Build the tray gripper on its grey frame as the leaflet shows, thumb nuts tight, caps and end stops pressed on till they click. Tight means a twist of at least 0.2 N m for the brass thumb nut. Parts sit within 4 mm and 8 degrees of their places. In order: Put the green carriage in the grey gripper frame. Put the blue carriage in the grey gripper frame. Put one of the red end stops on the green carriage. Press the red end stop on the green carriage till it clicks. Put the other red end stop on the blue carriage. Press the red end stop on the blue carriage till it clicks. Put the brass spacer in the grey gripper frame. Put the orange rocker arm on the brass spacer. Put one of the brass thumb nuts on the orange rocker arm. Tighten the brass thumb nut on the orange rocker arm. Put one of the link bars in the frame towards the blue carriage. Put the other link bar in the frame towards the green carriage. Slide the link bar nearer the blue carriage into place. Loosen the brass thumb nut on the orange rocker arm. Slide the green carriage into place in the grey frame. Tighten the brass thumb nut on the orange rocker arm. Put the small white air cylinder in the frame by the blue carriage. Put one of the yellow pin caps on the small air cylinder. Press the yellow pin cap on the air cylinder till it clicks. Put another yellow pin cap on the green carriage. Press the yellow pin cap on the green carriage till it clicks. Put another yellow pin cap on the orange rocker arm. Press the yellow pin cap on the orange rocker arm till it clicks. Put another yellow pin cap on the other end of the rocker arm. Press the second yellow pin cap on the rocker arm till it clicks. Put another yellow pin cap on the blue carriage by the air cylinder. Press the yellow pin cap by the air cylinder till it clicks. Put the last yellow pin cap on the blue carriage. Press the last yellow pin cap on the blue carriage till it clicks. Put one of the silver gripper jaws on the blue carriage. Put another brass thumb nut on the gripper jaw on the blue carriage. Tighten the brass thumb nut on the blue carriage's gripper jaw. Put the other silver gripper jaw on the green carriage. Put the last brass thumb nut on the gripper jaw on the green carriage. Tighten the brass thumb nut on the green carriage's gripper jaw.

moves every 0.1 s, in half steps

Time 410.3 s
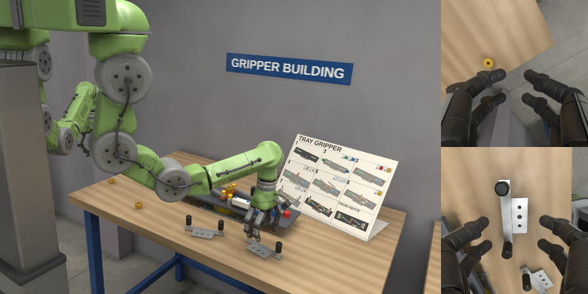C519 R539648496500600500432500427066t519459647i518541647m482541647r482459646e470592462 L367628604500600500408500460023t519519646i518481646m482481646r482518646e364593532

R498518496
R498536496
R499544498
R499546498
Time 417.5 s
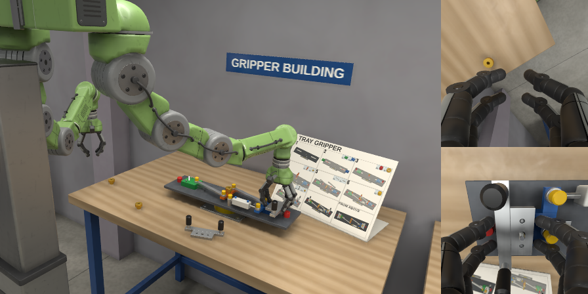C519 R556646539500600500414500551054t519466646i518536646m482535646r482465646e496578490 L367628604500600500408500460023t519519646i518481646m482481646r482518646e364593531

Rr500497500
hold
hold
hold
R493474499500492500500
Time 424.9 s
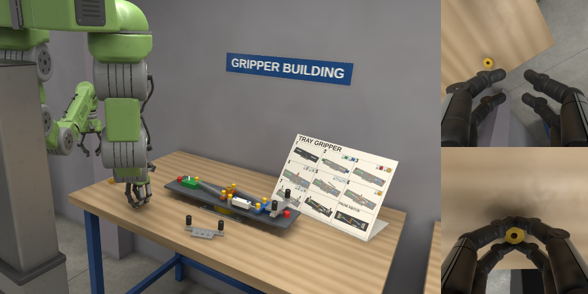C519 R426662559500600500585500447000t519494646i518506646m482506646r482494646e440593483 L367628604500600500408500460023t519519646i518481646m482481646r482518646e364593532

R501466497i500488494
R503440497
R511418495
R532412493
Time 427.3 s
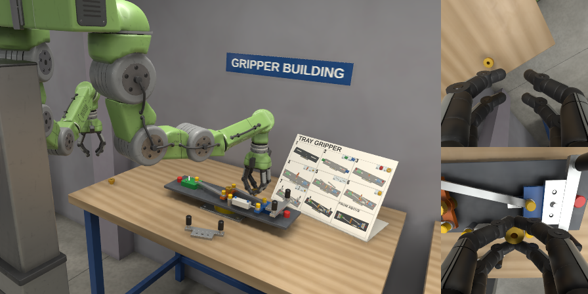C519 R539635542499600499585500447000t519494646i518506646m482506646r482494646e483574487 L367628604500600500408500460023t519519646i518481646m482481646r482518646e364593532

R595496484
R573496489
R549496492
R524496494
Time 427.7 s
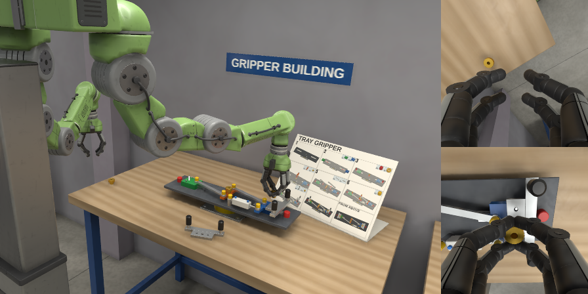C519 R554635540499600499585500447000t519494646i518506646m482506646r482494646e494568490 L367628604500600500408500460023t519519646i518481646m482481646r482518646e364593531

hold
hold
R497498499502500499500
hold
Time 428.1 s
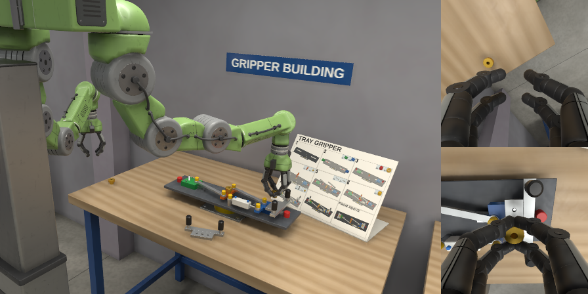C519 R554635540500600500585500447000t519494646i518506646m482506646r482494646e494568490 L367628604500600500408500460023t519519646i518481646m482481646r482518646e364593531

hold
hold
hold
R496496500
hold
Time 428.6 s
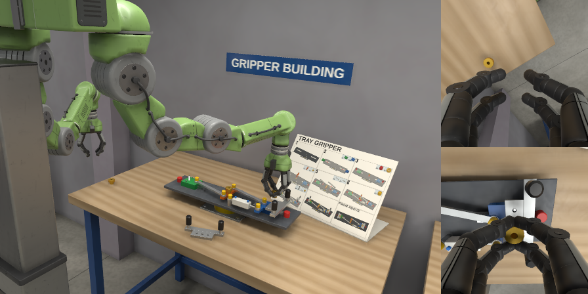C519 R553635540500600500585500447000t519494646i518506646m482506646r482494646e494568490 L367628604500600500408500460023t519519646i518481646m482481646r482518646e364593531

hold
hold
R499514498
R501528497
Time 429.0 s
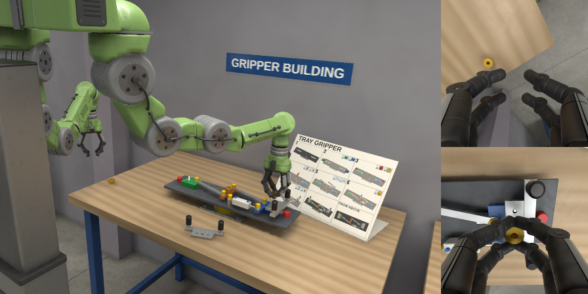C519 R553637540500600500585500447000t519494646i518506646m482506646r482494646e494569490 L367628604500600500408500460023t519519646i518481646m482481646r482518646e364593531

R501526497
R501516497
R498514496
R497512497
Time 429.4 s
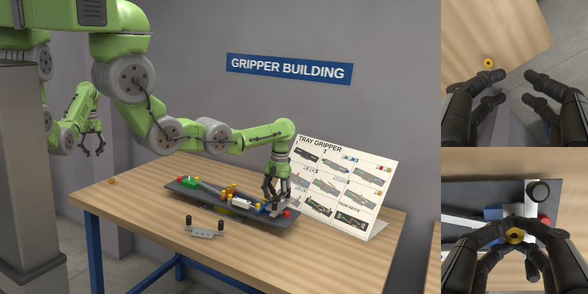C519 R554641540500600500585500447000t519494646i518506646m482506646r482494646e495570490 L367628604500600500408500460023t519519646i518481646m482481646r482518646e364593531

hold
hold
hold
R499502498500542500500t499509495i500486493m500486493r500514493
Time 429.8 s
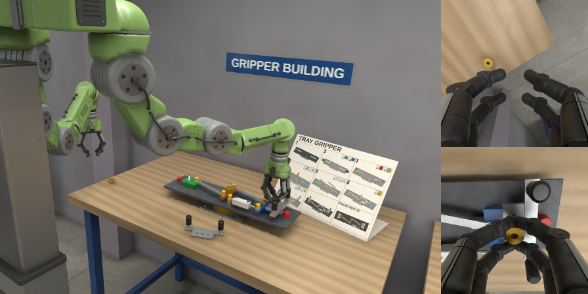C519 R554641540500600500583500444000t519494646i518506646m482506646r482494645e495570490 L367628604500600500408500460023t519519646i518481646m482481646r482518646e364593532

R499502498500586500500t499512494i500483491m500483491r500517491
R499500498500606500500i500482491
R497500499500608500500i500485492m500482491
R499500498500606500500m500485492
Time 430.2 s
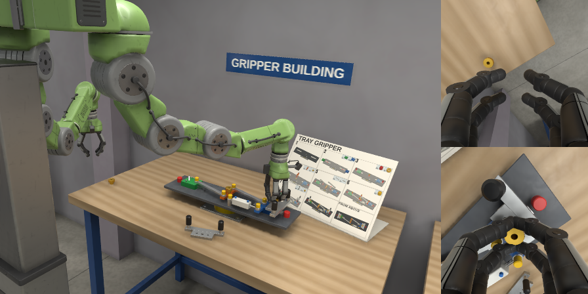C519 R554642540500600500520500402000t519496645i518502644m482504645r482498644e495573490 L367628604500600500408500460023t519519646i518481646m482481646r482518646e364593532

R499500498500606500500
R499500498500608500500m500484491
R499500498500606500500
R499500498500606500500
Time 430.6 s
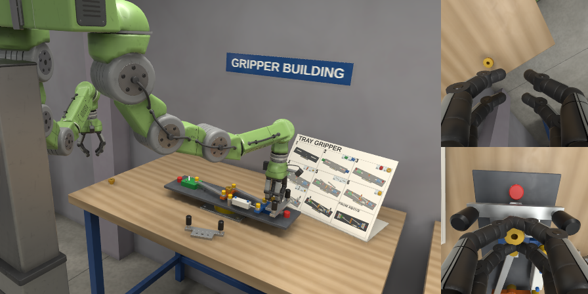C519 R554642540500600500445501417000t519496645i518502644m482504645r482498644e494575490 L367628604500600500408500460023t519519646i518481646m482481646r482518646e364593532

R499500498500606500500
R499500498500606500500
R499498498500606500500
R499500498501606502500
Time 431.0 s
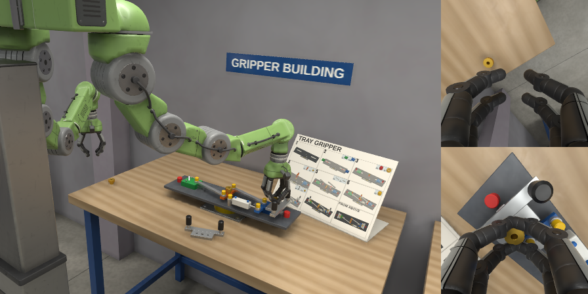C519 R554642540501600500402501481000t519495645i518502644m482505645r482498644e494577490 L367628604500600500408500460023t519519646i518481646m482481646r482518646e364593532

R499500498501606502500
R499498498500606500500
R499500498500606500500
R499500498500606500500
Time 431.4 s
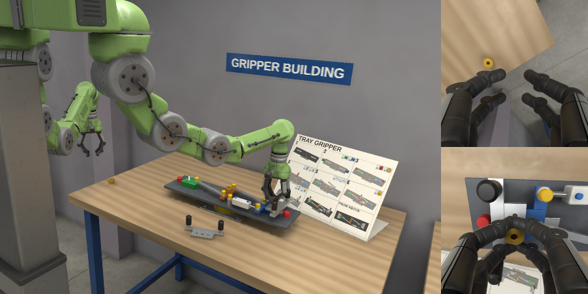C519 R554642540500600500417500556000t519495645i518502644m482505645r482498644e494578490 L367628604500600500408500460023t519519646i518481646m482481646r482518646e364593532

R499498498500606500500
R499500498500606500500
R499500498500606500500
R498498496500606500500
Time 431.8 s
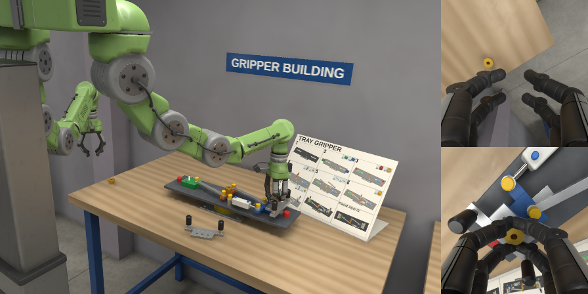C519 R554642540500600500482500598000t519495646i518502644m482504645r482498644e494579490 L367628604500600500408500460023t519519646i518481646m482481646r482518646e364593532

R498498496500608500500
R499500498501606502500
R499500498502606499500
R498498496500606500500
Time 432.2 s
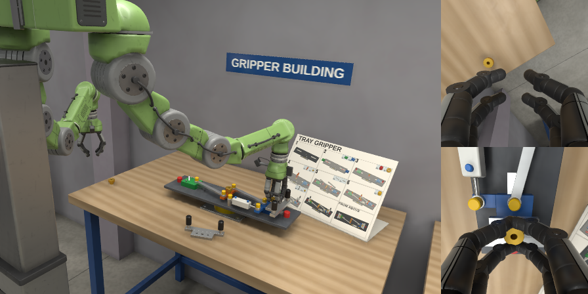C519 R554642540500600500558500582000t519495646i518501644m482504645r482498644e495580490 L367628604500600500408500460023t519519646i518481646m482481646r482518646e364593531

R498500496500606500500
R499500498500606500500
R497500499500600500500
R497500499500562500500
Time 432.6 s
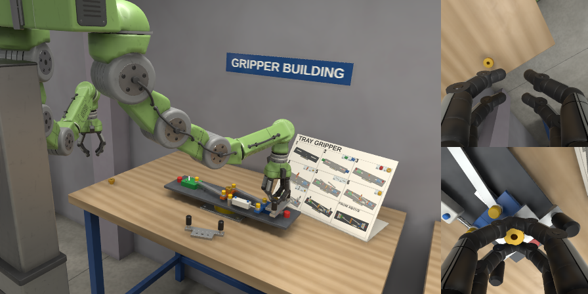C519 R554642540500600500598500522000t519495646i518501644m482504645r482498644e495580490 L367628604500600500408500460023t519519646i518481646m482481646r482518646e364593532

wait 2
R497498499500500500500
hold
Ri500487493m500484492
Rt500506496i500493496m500490495r500507496
Rt500496500i500506501m500503500r500495501
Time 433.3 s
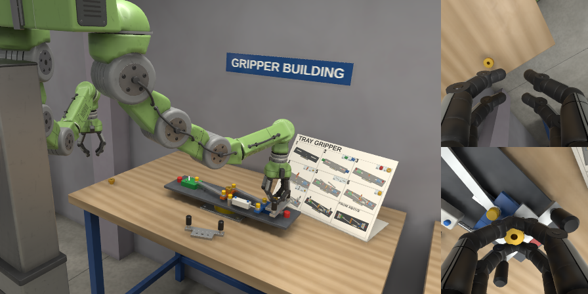C519 R554642540500600500598500518000t519495645i518501644m482504645r482498644e495580490 L367628604500600500408500460023t519519646i518481646m482481646r482518646e364593532

Rt500489501i500514503m500511502r500486503
Rt499487502i500516503m500513502r500485503
Rt499489501i500516503m500513502r500485503
Rt500497500i500509501
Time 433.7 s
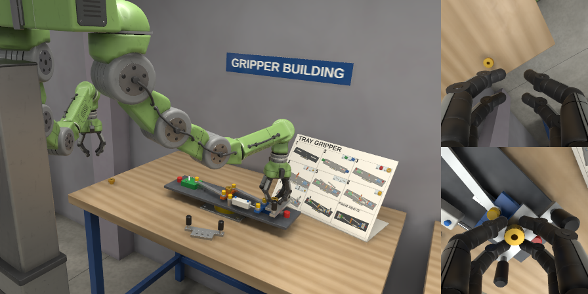C519 R554642540500600500598500518017t518483646i518516646m482515647r482484646e495580490 L367628604500600500408500460023t519519646i518481646m482481646r482518646e364593531

Ri500502500m500502500r500498500
R498498496502492499500i500498500m500499500r500501500
R498496496502456499500
R498494496500416500500
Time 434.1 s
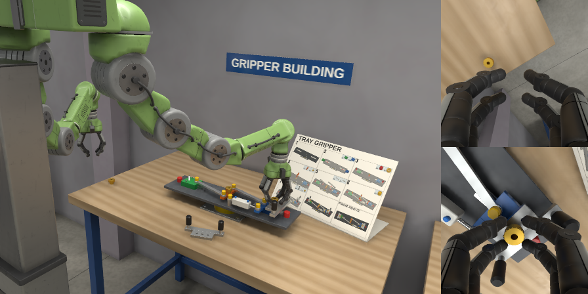C519 R554642540500600500595500531018t519483646i518517647m482517647r482482647e494581490 L367628604500600500408500460023t519519646i518481646m482481646r482518646e364593531

R499494498500396500500r500501500
R497496499500390500500
R499496498500390500500
R499498498500392500500
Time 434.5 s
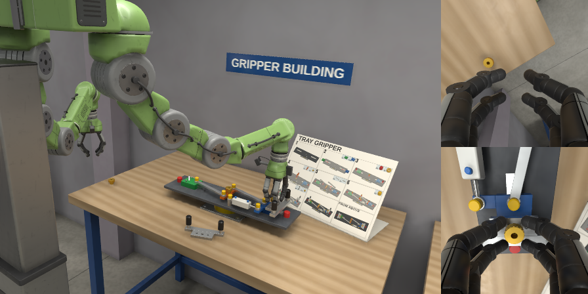C519 R554641540500600500544500590018t519483646i518517647m482517647r482483647e495580490 L367628604500600500408500460023t519519646i518481646m482481646r482518646e364593531

R499496498500392500500
R497496497500392500500
R497496497500392500500
R497498497500392500500
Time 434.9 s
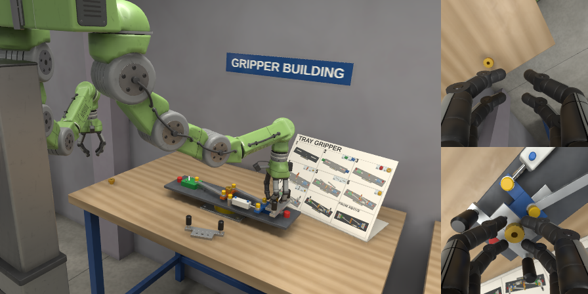C519 R554641540500600500465500594018t519483646i518517647m482517647r482483646e495579490 L367628604500600500408500460023t519519646i518481646m482481646r482518646e364593531

R499496498502392499500
R499496498500392500500
R499498498500394500500
R499496498500392500500
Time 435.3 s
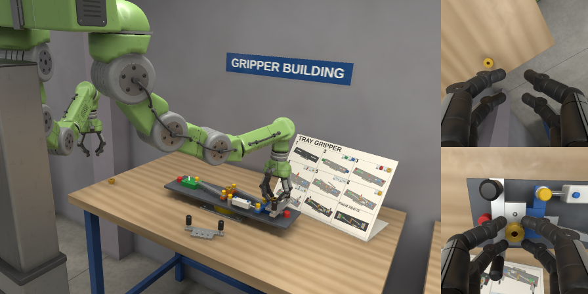C519 R554641540500600500408500540018t519483646i518517647m482517647r482483646e495577490 L367628604500600500408500460023t519519646i518481646m482481646r482518646e364593531

R498498496500392500500
R499498498502392499500
R497498497502392499500
R497498497500392500500
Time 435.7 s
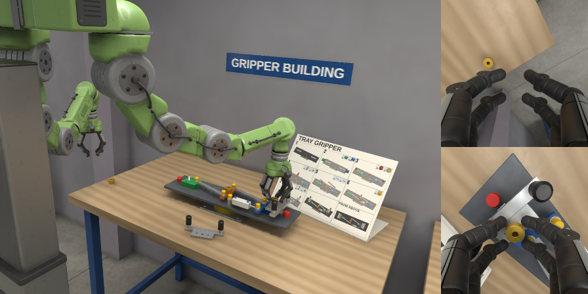C519 R554641540500600500408500461018t519483646i518517647m482517647r482483646e495576490 L367628604500600500408500460023t519519646i518481646m482481646r482518646e364593531

R497500499500392500500
R499500498502392499500
R499500498502392499500
R498500496500392500500
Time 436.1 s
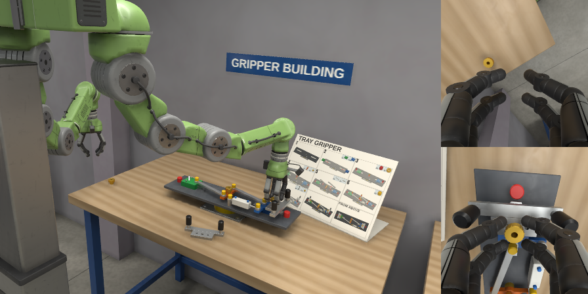C519 R554641540500600500465500407018t519483646i518517647m482517647r482483646e495575490 L367628604500600500408500460023t519519646i518481646m482481646r482518646e364593531

R499500498500392500500
R497500499502392499500
R497500499502392499500
R498500496500392500500
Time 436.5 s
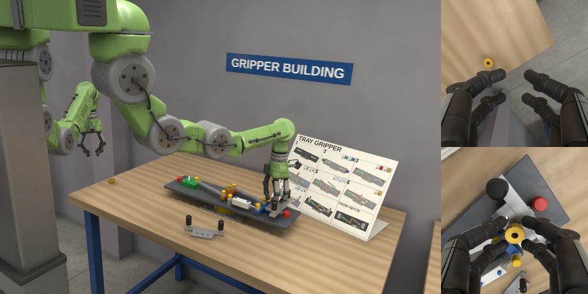C519 R554641540500600500543500410018t519483646i518517647m482517647r482483646e495573490 L367628604500600500408500460023t519519646i518481646m482481646r482518646e364593531

R499498498500392500500
R499498498502392499500
R498502496502392499500
R498500496500398500500
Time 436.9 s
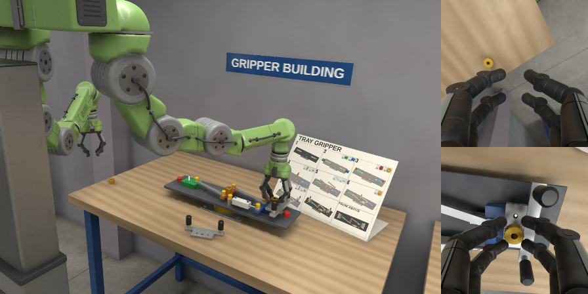C519 R554642540500600500595500469018t519483646i518517647m482517647r482483646e495570490 L367628604500600500408500460023t519519646i518481646m482481646r482518646e364593531

R499500498500436500500
R497498499
hold
hold
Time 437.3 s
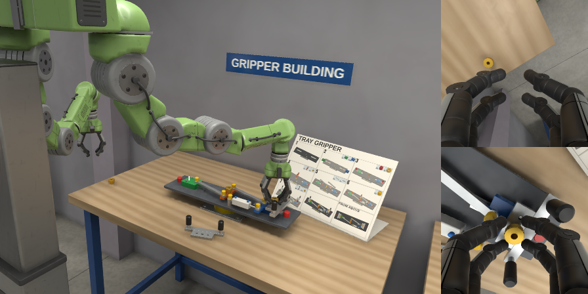C519 R554642540500600500600500497018t519483646i518517647m482517647r482483646e495569491 L367628604500600500408500460023t519519646i518481646m482481646r482518646e364593531

R499498498500500500500t500502500i500497500m500497500r500503500
Rt500504500i500495500m500495500r500505500
Ri500495500m500495500
Rt500504500i500495500m500495500r500505500
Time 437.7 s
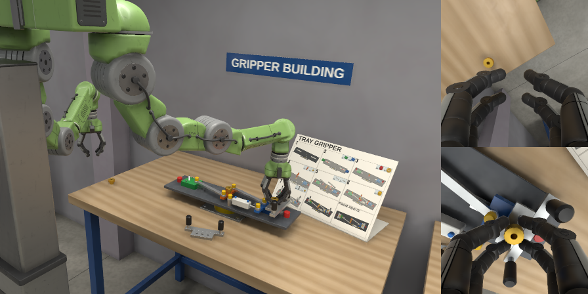C519 R554642540500600500600500497010t519487646i518512647m482513647r482487647e495569491 L367628604500600500408500460023t519519646i518481646m482481646r482518646e364593531

Rt500504500i500495500m500495500r500505500
Rt500504500i500494500m500495500r500505500
Rt500504500i500494500m500494500r500505500
Rt500504501m500495500r500500499
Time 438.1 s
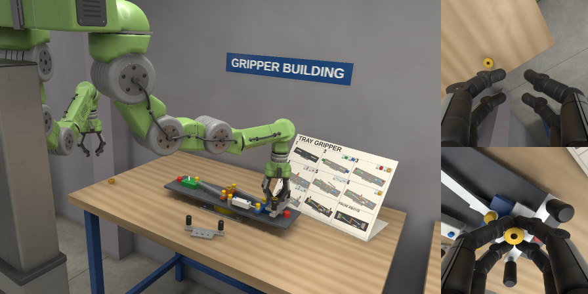C519 R554642540500600500600500497000t519491646i518507647m482508647r482491647e495569491 L367628604500600500408500460023t519519646i518481646m482481646r482518646e364593531

R497498497500508500500t500504500i500499499r500499499
R497498497500544500500t500501499i500495498m500495498r500505498
R497498499500584500500t500506496i500488494m500489494r500512495
R499498498500604500500t500509495i500483492m500483491r500517493
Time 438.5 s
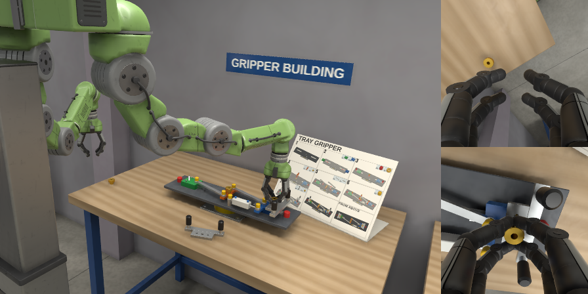C519 R554642540500600500590500456000t519493646i518505646m482506647r482494646e495571490 L367628604500600500408500460023t519519646i518481646m482481646r482518646e364593532

R499496498500608500500t500511495i500482491m500482490r500517492
R497496499500610500500t499512494i500481490m500481490r500518491
R499496498499610498500t499513494i500481490m500483491r500517492
R499496498499608498500
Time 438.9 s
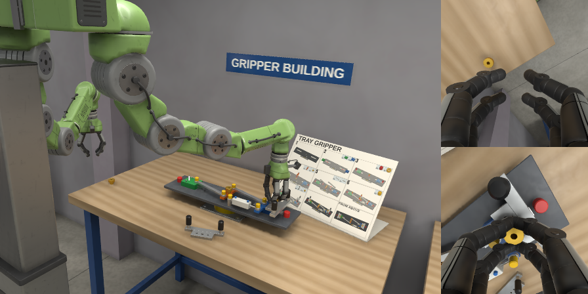C519 R554642540500600500530500405000t519495645i518501645m482503646r482497645e495573490 L367628604500600500408500460023t519519646i518481646m482481646r482518646e364593531

R497496499500608500500m500482490
R499496498500608500500r500516491
R499496498500610500500i500483490m500480489r500516491
R499496498500608500500
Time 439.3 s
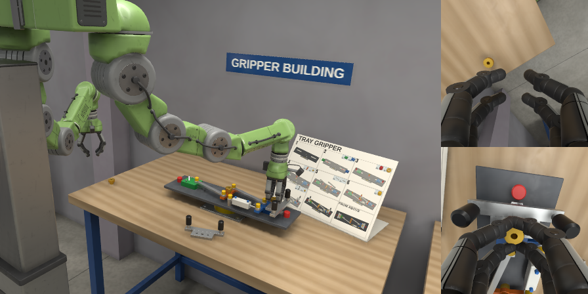C519 R554642540500600500452500412000t519495646i518501645m482504646r482498645e495575490 L367628604500600500408500460023t519519646i518481646m482481646r482518646e364593531

R499496498500608500500
R499496498499608498500
R499496498499608498500
R499496498500608500500t500512494
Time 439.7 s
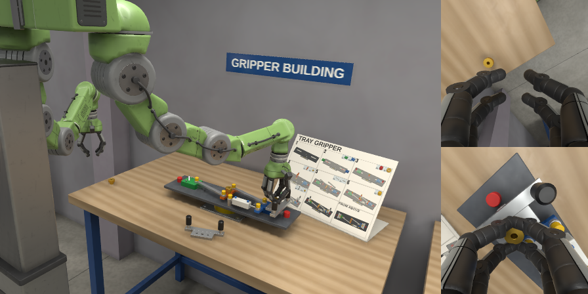C519 R554642540500600500403500474000t519495646i518501645m482504646r482498645e494577490 L367628604500600500408500460023t519519646i518481646m482481646r482518646e364593531

R499496498500608500500
R499498498500608500500
R497498499500610500500
R499496498500610500500
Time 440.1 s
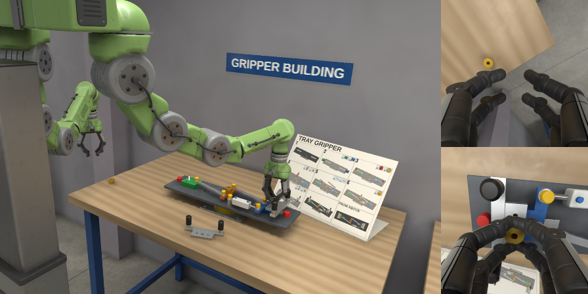C519 R554642540500600500415500553000t519495646i518501645m482504646r482498645e494578490 L367628604500600500408500460023t519519646i518481646m482481646r482518646e364593531

R499498498500608500500
R499498498500608500500
R499496498500608500500
R498496496500608500500
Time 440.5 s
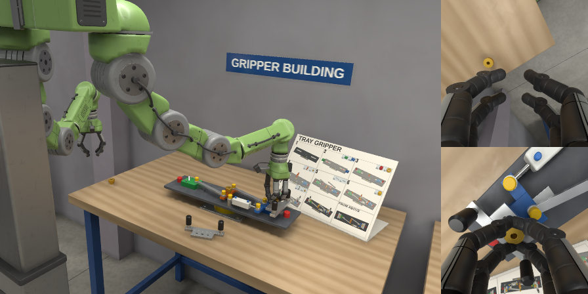C519 R554642540500600500479500598000t519494646i518501645m482504646r482498645e494579490 L367628604500600500408500460023t519519646i518481646m482481646r482518646e364593531

R498498496500608500500
R499498498500610500500
R497496499500608500500
R497496497500608500500
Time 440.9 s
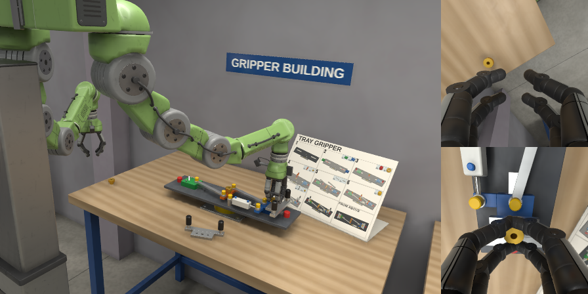C519 R554642540500600499556500583000t519494646i518501645m482504646r482498645e495580490 L367628604500600500408500460023t519519646i518481646m482481646r482518646e364593531

R497498499502610499500
R499498498502608499500
R498496496501600502500i500484491
R497496497500564500500
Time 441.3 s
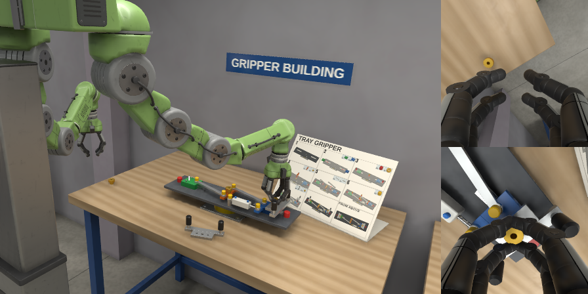C519 R554642540500600500597500522000t519494646i518501645m482504646r482498645e495581490 L367628604500600500408500460023t519519646i518481646m482481646r482518646e364593531

R497498499500524500500
hold
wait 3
Rt499507496i500491494m500488493r500509495
Rt499497499i500505499m500502498r500496500
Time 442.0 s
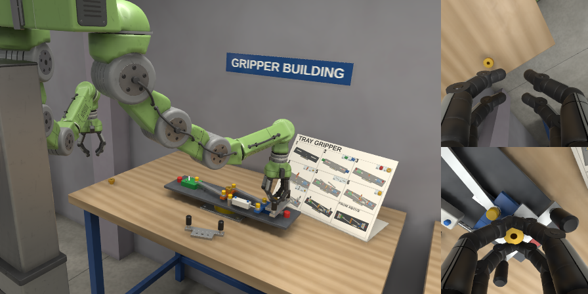C519 R554642540500600500598500518000t519494646i518501645m482504646r482498645e495581490 L367628604500600500408500460023t519519646i518481646m482481646r482518646e364593531

Rt499490500i500515501m500512500r500487501
Rt499488501i500517502m500514501r500485502
Rt500489502i500516503m500514502r500484503
Rt500496501m500507501r500489502
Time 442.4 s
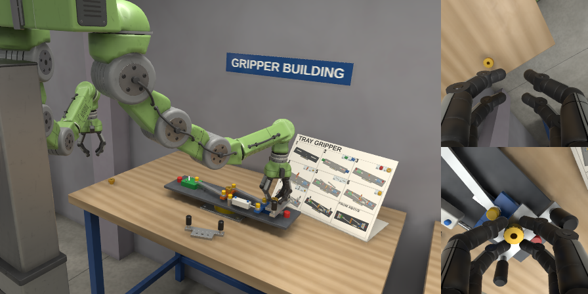C519 R554642540500600500598500518017t518483646i518516646m482516646r482484646e495581490 L367628604500600500408500460023t519519646i518481646m482481646r482518646e364593531

Ri500502501m500501501r500497501
R499498498500492500500t500501500i500499500m500499500r500502500
R499498498500456500500t500501500i500498500
R498496496500416500500
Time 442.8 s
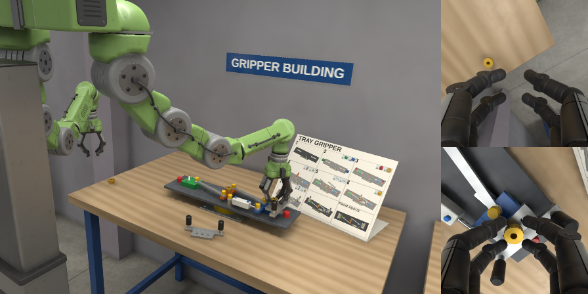C519 R554642540500600500595500532019t518483647i518518647m482517647r482482647e495580490 L367628604500600500408500460023t519519646i518481646m482481646r482518646e364593531

R498496496502396499500
R499496498502392499500
R497498497500390500500
R497496499500392500500
